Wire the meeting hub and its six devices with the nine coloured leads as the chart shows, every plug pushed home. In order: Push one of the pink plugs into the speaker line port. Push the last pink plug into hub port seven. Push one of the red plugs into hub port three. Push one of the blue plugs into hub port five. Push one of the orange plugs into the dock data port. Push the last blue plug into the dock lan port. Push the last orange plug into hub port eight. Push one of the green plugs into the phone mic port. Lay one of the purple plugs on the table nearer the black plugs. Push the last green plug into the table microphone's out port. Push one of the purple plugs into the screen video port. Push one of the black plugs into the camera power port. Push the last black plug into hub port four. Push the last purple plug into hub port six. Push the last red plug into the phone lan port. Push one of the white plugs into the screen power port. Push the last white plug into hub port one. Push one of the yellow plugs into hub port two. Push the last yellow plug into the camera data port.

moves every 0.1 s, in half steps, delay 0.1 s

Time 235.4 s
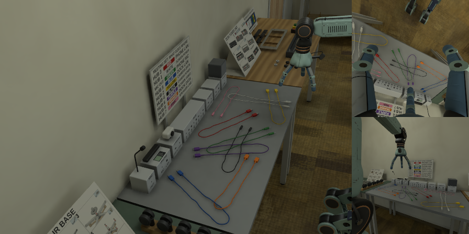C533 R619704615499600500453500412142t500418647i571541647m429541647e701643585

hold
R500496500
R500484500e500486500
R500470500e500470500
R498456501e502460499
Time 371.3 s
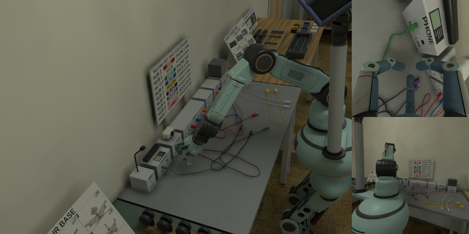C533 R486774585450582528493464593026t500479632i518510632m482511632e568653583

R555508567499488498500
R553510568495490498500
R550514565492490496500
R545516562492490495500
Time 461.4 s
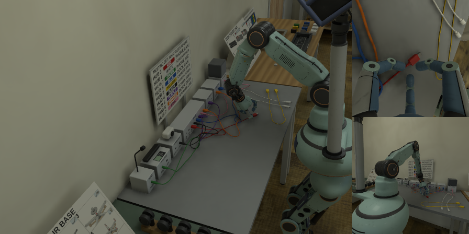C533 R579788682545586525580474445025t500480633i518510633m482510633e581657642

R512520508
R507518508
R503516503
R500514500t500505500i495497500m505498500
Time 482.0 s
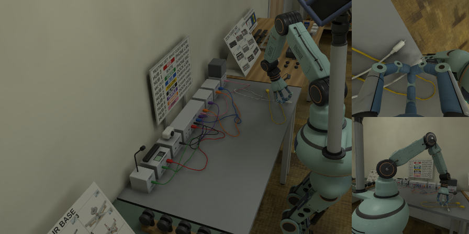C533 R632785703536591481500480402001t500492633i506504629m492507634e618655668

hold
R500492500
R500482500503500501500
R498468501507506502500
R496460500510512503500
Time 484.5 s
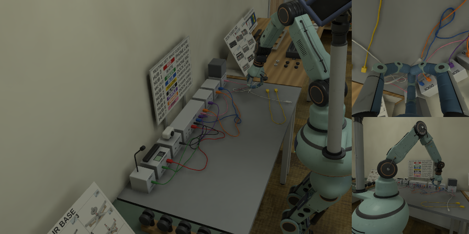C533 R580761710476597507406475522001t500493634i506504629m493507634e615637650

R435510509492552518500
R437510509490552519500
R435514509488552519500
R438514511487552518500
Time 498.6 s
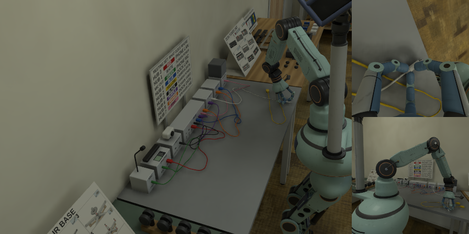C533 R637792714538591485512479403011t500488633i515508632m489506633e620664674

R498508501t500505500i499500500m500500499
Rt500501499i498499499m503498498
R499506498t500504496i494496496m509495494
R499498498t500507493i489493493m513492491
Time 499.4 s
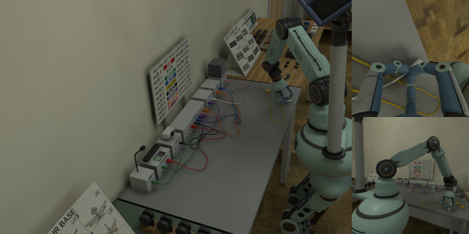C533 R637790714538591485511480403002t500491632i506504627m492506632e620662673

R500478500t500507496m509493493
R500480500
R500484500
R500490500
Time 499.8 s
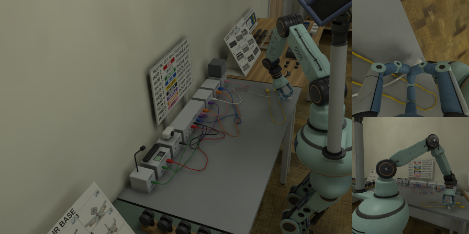C533 R637785714538591485512480403002t500492632i506504628m492507633e621659671

R500494500
Rt500507495i496498498
hold
hold
R500494500
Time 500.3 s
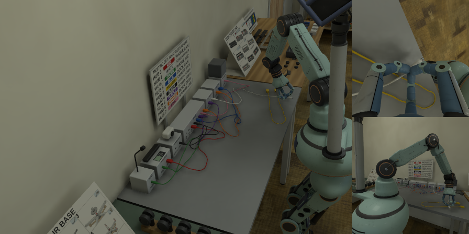C533 R637785714538591485511480403001t500492632i506504628m492507633e621658671

R500486500503500501500
R500474500505502502500
R499466498508508504500
R495462493510516505500
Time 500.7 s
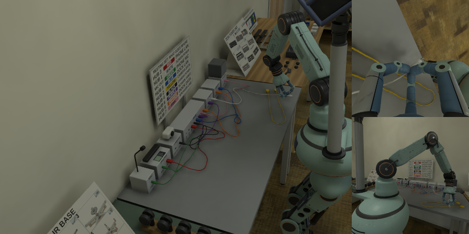C533 R636780714536592488509483402001t500492632i506504628m492507633e622654668

R491460493511522507500
R485462489512528510500
R480466486515534511500
R471468481516540513500
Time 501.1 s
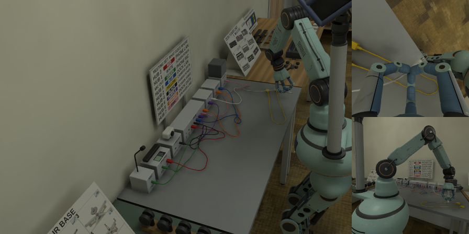C533 R633772712527596491490494401001t500492632i506504628m492507633e623645662

R466468477516546515500
R459470470515550518500
R453474466515552518500m510492492
R448476464513554518500t500508495i496497498
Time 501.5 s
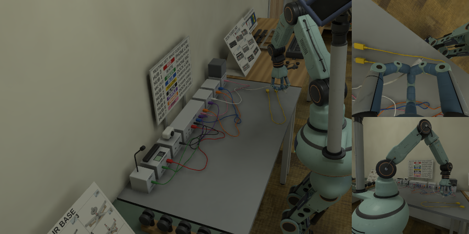C533 R624765706513599496455502411001t500492632i506504628m492507633e624637653

R443478462511554517500t500509494i495497497m511491490
R438482459507556519500t500510493i493496496m513490489
R435484458507554519500t500511492i492495495m514490488
R433486457505554519500
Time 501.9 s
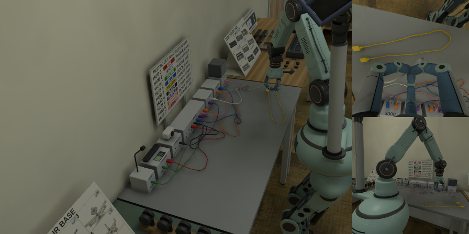C533 R610761697499600501423500436001t500492633i506504628m492507633e622630644

R429488452503554520500
R425490449501554519500
R421492448501554519500
R418494447499552520500
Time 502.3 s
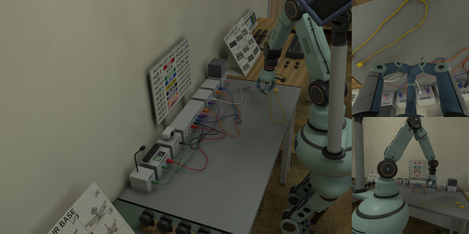C533 R594759687486599507405488472001t500492633i506504629m493507633e619626636

R416496446496552518500
R414498447494552519500
R411500444493552520500
R411502444492548518500
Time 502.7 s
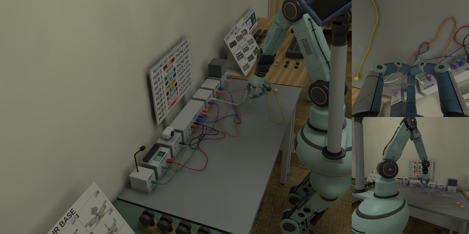C533 R575759675476596511404475512001t500492633i506504629m493507633e614625629

R409502445492548518500
R406506443491546516500
R403508440491544516500
R398510440493536515500
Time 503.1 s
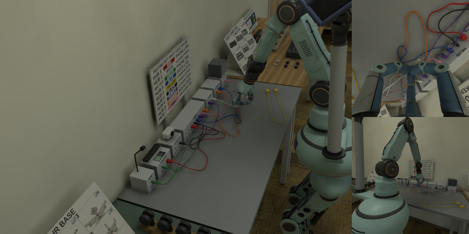C533 R555760663469594515418466545001t500492633i506504629m493507633e606626624

R399510442494530513500
R427506459497518510500
R459500477498508505500
R477498489500504504500t500510493i494496496m512491489
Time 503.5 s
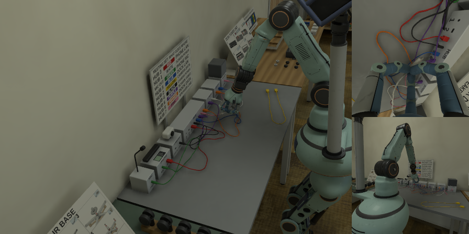C533 R540762653465592518428462559001t500492633i506504629m493507633e598629620

R479500491t500508494i496497497m510492491
R477502489499502503500
R477502489500504504500
R479502491500504504500
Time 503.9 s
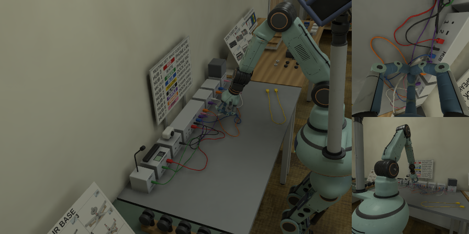C533 R535762651464592518431461561001t500492633i506504629m493507634e596630619

R486500492
R489500493501502502500
hold
hold
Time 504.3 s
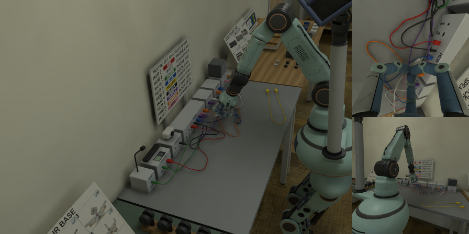C533 R533763650464591519432460562001t500492633i506504629m493507634e595631618

R500500500
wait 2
R497502497498506501500
R492502495497512503500
R482504487495518504500
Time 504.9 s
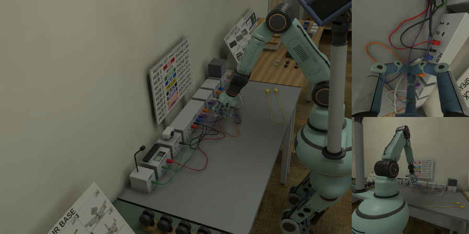C533 R532763649463591519435460565001t500492633i506504629m493507634e594631618

R471508481496524506500
R456514469495532508500
R443518462492538512500
R431522458491540516500t500509494i495497497m511491491
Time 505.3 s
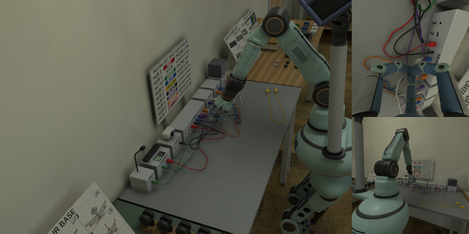C533 R523766643463590523455460580001t500492633i506504629m493507634e588635615

R426526457491540516500t500510493i494496496m512490489
R428526463491538516500t500511492i492495495m513490488
R438526470491534516500i492495494m514489487
R445528478493530515500
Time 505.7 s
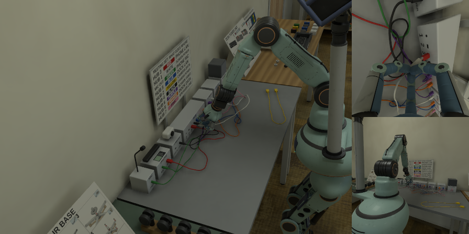C533 R508772636460587528484463591001t500492633i506504629m493507634e577643610

R454530485494524513500
R463534493495518508500
R473534497498514505500
R483530500499508503500t500509494i495497497m511491491
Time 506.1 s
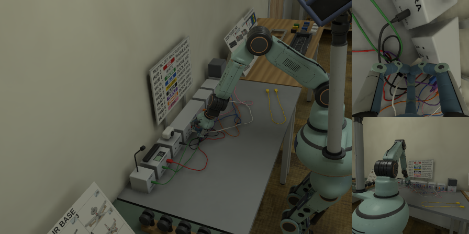C533 R500779634459586532500466594001t500492633i506504629m493507634e570651608

R492522501
R496514501500500500500
hold
R500502500
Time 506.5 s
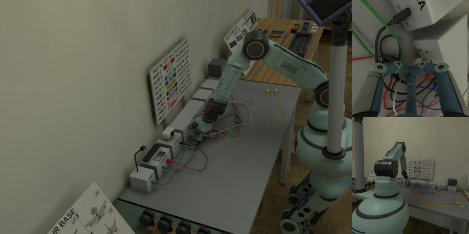C533 R499782634459586532502466594001t500492634i506504630m493507634e568654609

hold
hold
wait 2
R494500500
R488500502
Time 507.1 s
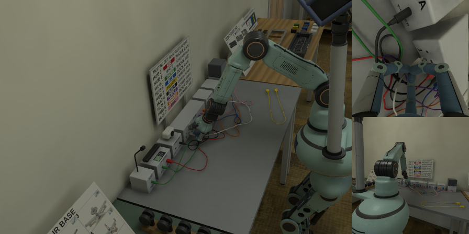C533 R499782634459586532501466594001t500492634i506504630m493507634e568654609

R486500503500502500500
R486498503
R490500502
R492500501
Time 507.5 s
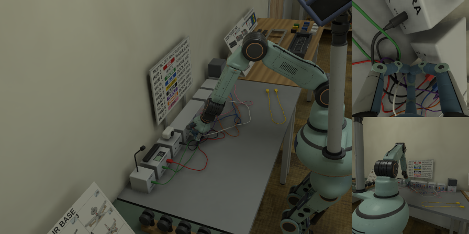C533 R496782634459586532502466594001t500492634i506504630m493507634e567655609

R491500504
R489500506
R493500505
Ri494496496m512491490
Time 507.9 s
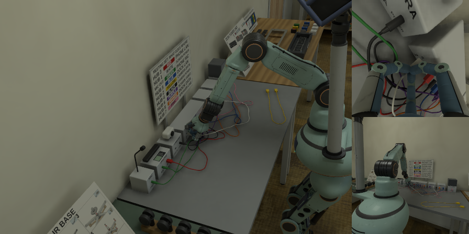C533 R494782635460586532502466594001t500492634i506504630m493507634e567656609

Rt500511493i493496495m513490489
Rt500512491i492495493m514489487
Ri491495493m515489486
R494500502
R491500504
R488500507
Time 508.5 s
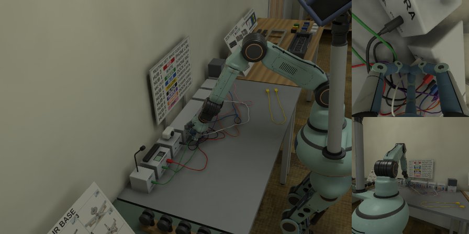C533 R494782635460586532502466594000t500492634i506504630m493507634e566656609

R488500507
R486500507
R486500507
R486500507
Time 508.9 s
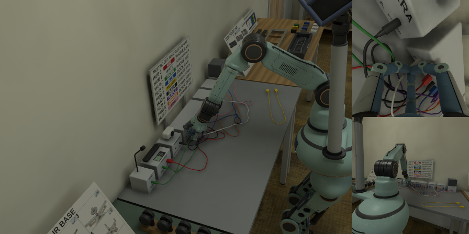C533 R493783636460586532502466594000t500492634i506504629m492507634e566657609

R482500509
R480500510
R498502501500500500500
hold
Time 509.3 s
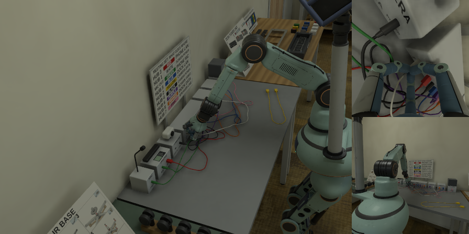C533 R492782636460586532502466594001t500491634i505503629m492506634e566657609

hold
hold
hold
hold
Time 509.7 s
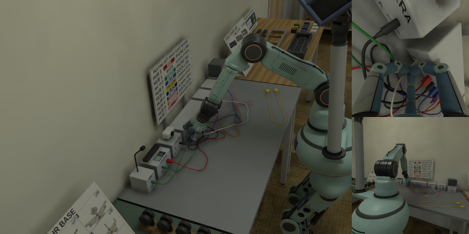C533 R493783636460586532502466594000t500492634i505504629m492507634e566657609

R501500502
R503500501
R502500499t500511492i493496495m514490488
Rt500509493i495497496m511491490
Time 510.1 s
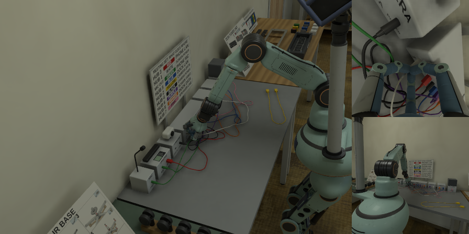C533 R493782636460586532502466594001t500492634i506504630m493507634e566657609

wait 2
Rt500508494i496497497m510492491
Rt500501497i501500500m503495495
Rt500494498i506503502m496499497
Rt500492499i508504503m493501498
Rt500492500i508505503m493502499
Ri507504504
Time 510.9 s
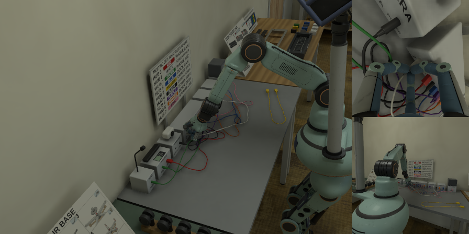C533 R493782636460586532502466594010t500486632i510506630m488507632e566657609

Rt500497501i507504504m499501501
Ri507504504
R500496500t500494500i512507503m497502500
R504490499t500493500i513507503
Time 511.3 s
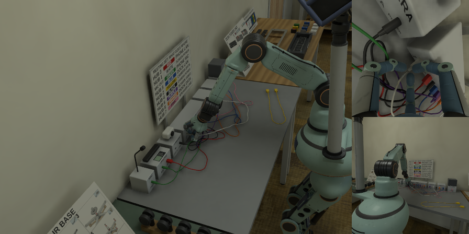C533 R493782636460586532502466594016t500482633i511507632m486508633e566656609

R513482500i513507503m497502500
R526476501499502498500t500497500i511506503
R543474512499504496500t500499500
R559478527498508494500t500503500i497498499
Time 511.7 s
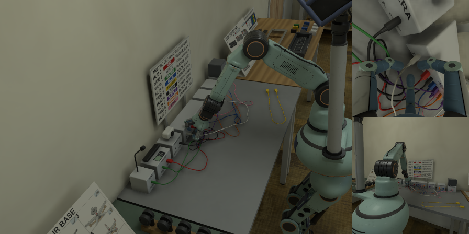C533 R497778636460586532503466594032t500476633i524514634m483510632e570651609

R571482542497512493500i494496498
R583486556496518491500t500503500i493496498
R591492566496522491500
R593496572495524491500
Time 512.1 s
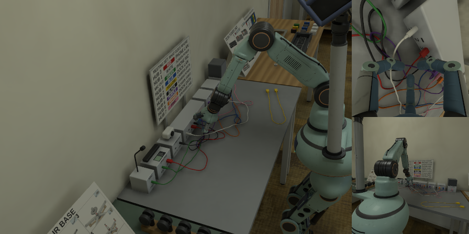C533 R514774646468589534511468594026t500479633i519511633m483510632e578644615

R593498576495526493500
R592498579495528493500
R592500579495530493500
R590502580498530494500
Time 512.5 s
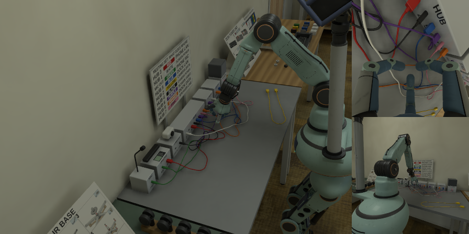C533 R534774663479591535528471592025t500479633i518510633m483510632e585640624

R588504580498530494500
R585502579497530497500
R585502579497530499500
R588504582499532498500
